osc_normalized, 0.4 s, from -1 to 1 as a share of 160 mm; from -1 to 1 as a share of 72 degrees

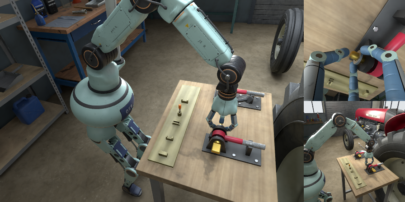R 527 -79 63, 0 -1 -100, 0 -100 1, 30, tips 0 -20 145, 22 10 146, -22 10 146. Base. Camera 520 -659 671, -33 68 -65, 93 37 -9

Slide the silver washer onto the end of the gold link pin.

[-0.001, -0.004, -0.001, -0.003, 0.001, -0.003, 0.37, 0.000, -0.069, 0.012, 0.080, 0.044, 0.013, -0.077, 0.042, 0.014, 0.000, 0.000, 0.000]
